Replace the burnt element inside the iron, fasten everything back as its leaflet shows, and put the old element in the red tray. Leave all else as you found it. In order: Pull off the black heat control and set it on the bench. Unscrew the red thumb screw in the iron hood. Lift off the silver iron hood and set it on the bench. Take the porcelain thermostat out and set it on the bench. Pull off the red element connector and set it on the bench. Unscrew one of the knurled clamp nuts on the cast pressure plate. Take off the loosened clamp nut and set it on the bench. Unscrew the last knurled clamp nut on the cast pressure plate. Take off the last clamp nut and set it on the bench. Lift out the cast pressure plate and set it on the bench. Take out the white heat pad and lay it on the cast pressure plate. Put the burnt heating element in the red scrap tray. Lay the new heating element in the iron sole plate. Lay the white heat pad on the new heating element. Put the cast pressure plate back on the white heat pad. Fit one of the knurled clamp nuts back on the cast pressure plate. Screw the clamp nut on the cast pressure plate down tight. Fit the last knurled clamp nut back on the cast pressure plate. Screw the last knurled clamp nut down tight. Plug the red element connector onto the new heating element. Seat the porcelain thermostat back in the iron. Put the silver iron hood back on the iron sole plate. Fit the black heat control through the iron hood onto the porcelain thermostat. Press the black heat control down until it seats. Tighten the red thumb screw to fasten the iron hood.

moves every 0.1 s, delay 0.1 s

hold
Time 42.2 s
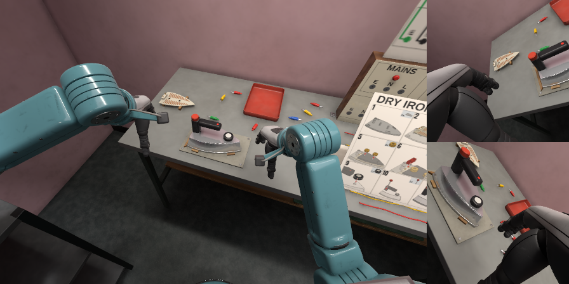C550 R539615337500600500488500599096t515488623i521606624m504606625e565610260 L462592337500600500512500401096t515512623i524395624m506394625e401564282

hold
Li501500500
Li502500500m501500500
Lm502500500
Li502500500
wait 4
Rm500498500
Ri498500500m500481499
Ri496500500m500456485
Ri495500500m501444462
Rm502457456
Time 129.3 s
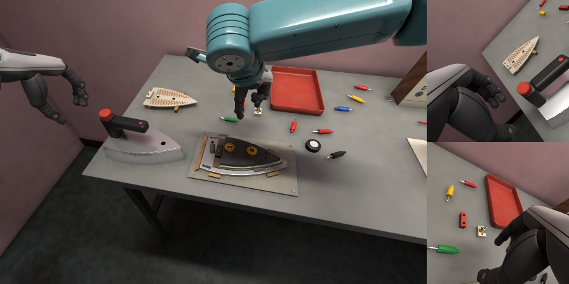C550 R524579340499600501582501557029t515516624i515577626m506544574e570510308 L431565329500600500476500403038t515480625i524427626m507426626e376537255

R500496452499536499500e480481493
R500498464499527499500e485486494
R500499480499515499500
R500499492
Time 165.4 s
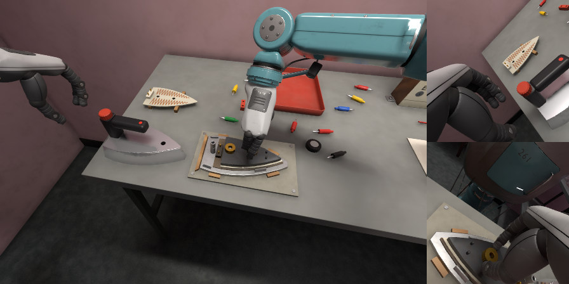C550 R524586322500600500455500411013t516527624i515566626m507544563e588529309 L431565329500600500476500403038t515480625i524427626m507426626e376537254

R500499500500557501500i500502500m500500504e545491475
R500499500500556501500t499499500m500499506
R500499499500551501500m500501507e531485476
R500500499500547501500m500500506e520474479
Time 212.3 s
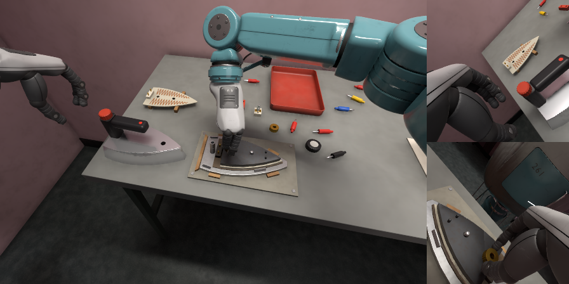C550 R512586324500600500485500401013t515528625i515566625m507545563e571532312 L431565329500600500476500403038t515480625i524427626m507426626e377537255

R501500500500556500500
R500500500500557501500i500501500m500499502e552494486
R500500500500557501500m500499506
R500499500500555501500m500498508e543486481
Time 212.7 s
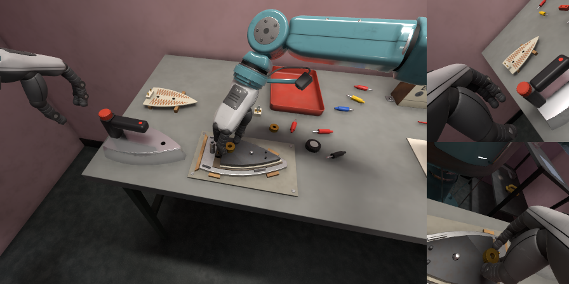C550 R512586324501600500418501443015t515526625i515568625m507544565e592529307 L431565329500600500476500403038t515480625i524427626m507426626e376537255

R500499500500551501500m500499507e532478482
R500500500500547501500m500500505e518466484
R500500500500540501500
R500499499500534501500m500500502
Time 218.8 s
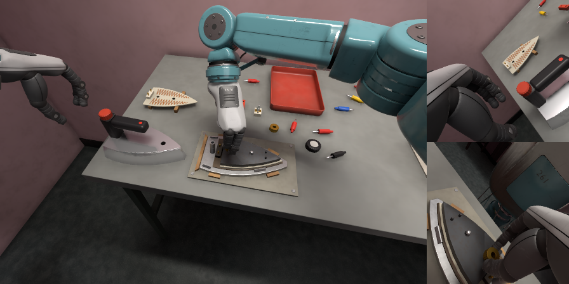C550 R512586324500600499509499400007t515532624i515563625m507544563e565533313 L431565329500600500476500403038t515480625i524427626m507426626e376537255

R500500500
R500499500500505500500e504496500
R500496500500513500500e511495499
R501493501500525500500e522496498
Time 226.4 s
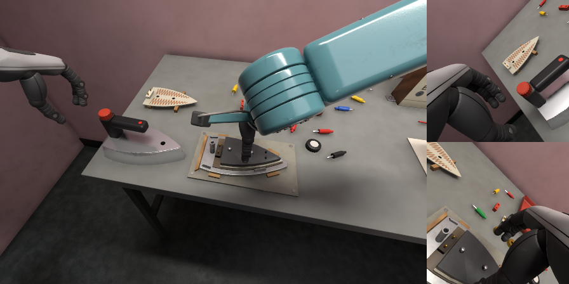C550 R521579322500600500518500598079t515500624i524594625m506594625e585507304 L431565329500600500476500403038t515480625i524427626m507426626e377537255

R499521500
R499527499499499500500e494514507
R499525499e493513506
R500516499e495506503
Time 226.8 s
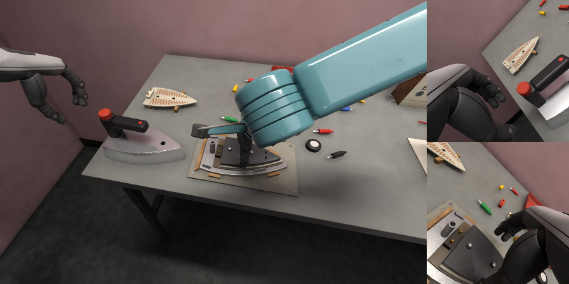C550 R520586322500600500518500598079t515500624i524594625m506594625e583511306 L431565329500600500476500403038t515480625i524427626m507426626e376537254

Re498502501
hold
hold
R500499501
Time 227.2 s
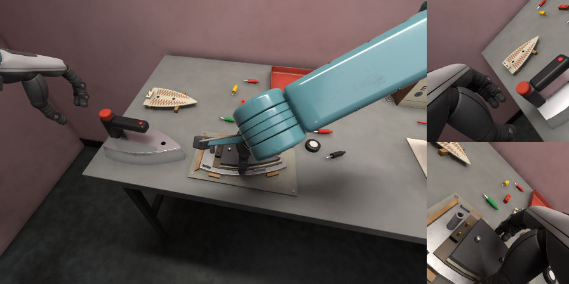C550 R520591322500600499517501598079t515500624i524594625m506594625e582513307 L431565329500600500476500403038t515480625i524427626m507426626e377537255

hold
Rt500503500i500497500m500497500
Rt500506500i500495500m500495500
Ri500495500
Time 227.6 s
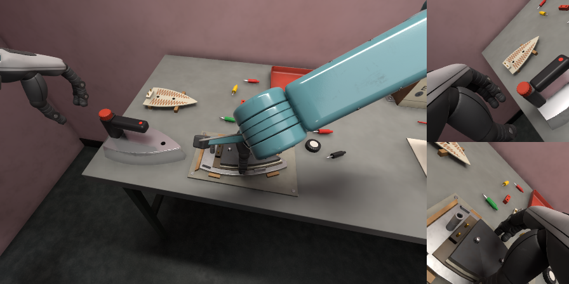C550 R520591322500600499517501598075t516502624i524592625m506592625e582513307 L431565329500600500476500403038t515480625i524427626m507426626e376537255

Rt500506500i500495500m500495500
Rt500505500i500495500m500495500
Rt500505500i500499500m500495500
Rt499500500m500495500
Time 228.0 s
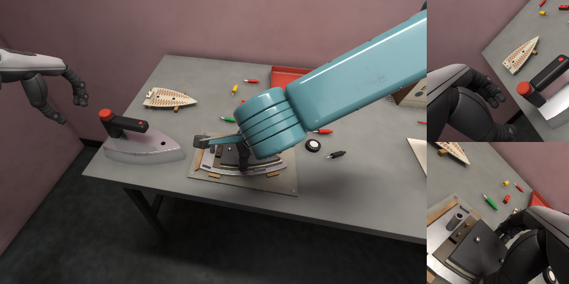C550 R520591322500600499517501598066t515507624i524589625m506586625e582513307 L431565329500600500476500403038t515480625i524427626m507426626e376537255

Ri500501500m500499500
Rt500510500i500494500m500496499
Rt501521499i499489500m500492499
Rt502529497i499485500m500487498
Rt502528496
Ri499485500m500487498
Ri499485499
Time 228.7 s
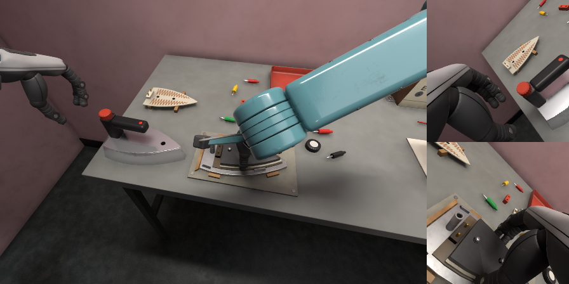C550 R520591322500600500517500598062t515509625i524588625m506584625e582513307 L431565329500600500476500403038t515480625i524427626m507426626e376537255

Ri499484499
hold
R500496500
R500489500
R500477500
R501465500
R511462503500502500500
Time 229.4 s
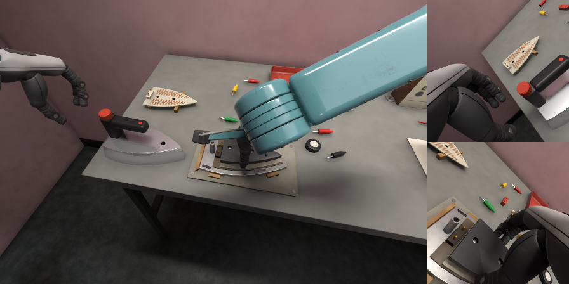C550 R521585322500600499517501598062t515509625i524588625m506584625e585508305 L431565329500600500476500403038t515480625i524427626m507426626e376537254

R527468507500504500500
R540482510500506500500e538495480
R547496511500507500500e540502479
R550505512500508499500
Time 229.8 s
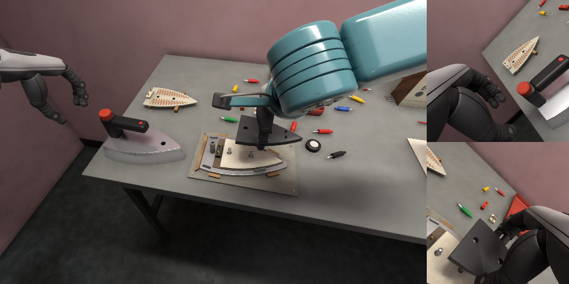C550 R533574325500600499524501597062t515509625i524587625m506584625e600506297 L431565329500600500476500403038t515480625i524427626m507426626e376537254

R551507512501508499500
R550507512500508500500
R550507512500508500500e535516474
R550507512500508499500e532515473
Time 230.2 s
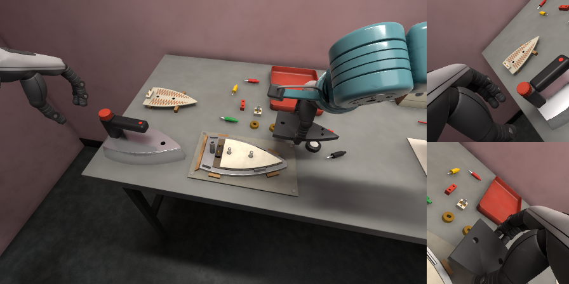C550 R554577331499600499535501594062t515509625i524587625m506584625e616513287 L431565329500600500476500403038t515480625i524427626m507426626e376537254

R550507512500508499500e529517473
R550506512500508500500e525518473
R550506512501507500500t503527496i499485499e524523473
R550507512501507499500
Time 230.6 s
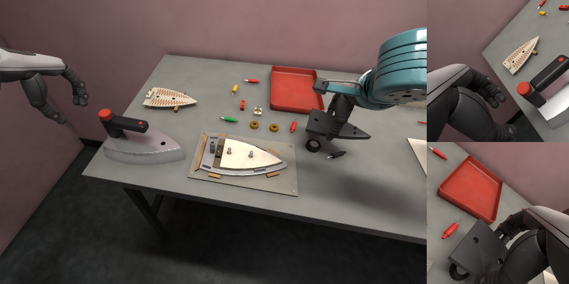C550 R575581337500600499545501589062t515509625i524587625m506584625e628522276 L431565329500600500476500403038t515480625i524427626m507426626e376537254

R550507512500508499500
R547510512500508500500
R542516510501507500500
R531521507501504499500
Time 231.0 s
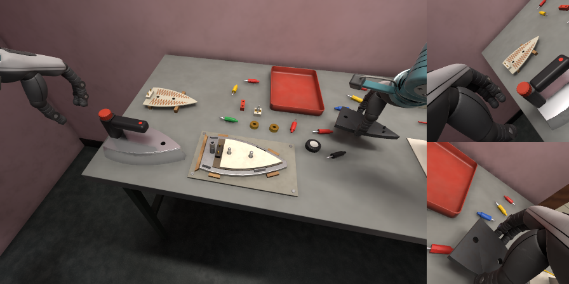C550 R596586342500600499555501584062t516509625i524587625m506584625e633529268 L431565329500600500476500403038t515480625i524427626m507426626e376537255

R516522503500502499500
R505517501
hold
R499500500
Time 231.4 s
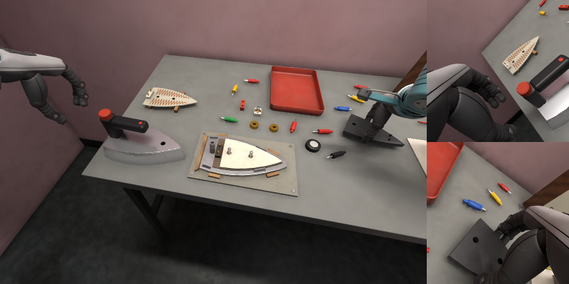C550 R602594344500600499557500582062t516509625i524587625m506584625e634531267 L431565329500600500476500403038t515480625i524427626m507426626e376537254

hold
hold
R500499500
R500501500
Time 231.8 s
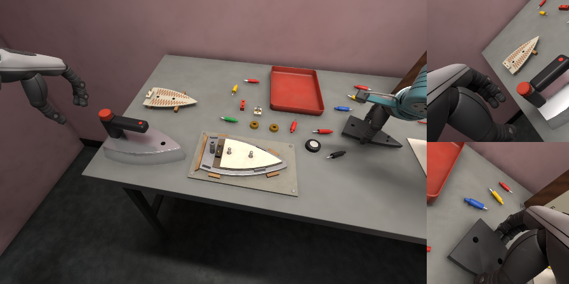C550 R602595344500600500557500582062t516509625i524587625m506584625e634531267 L431565329500600500476500403038t515480625i524427626m507426626e376537255

R500503500
R500503500
R499503500
R499504499
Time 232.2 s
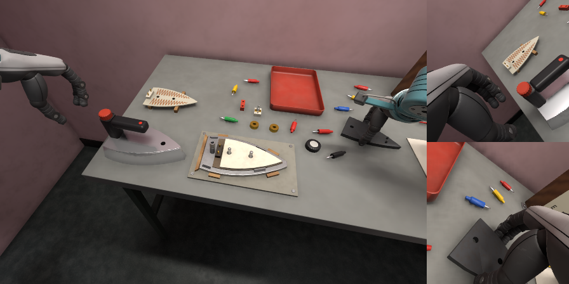C550 R602596344501600500557500582062t516509625i524587625m506584625e633531268 L431565329500600500476500403038t515480625i524427626m507426626e376537255

R500499500
hold
hold
hold
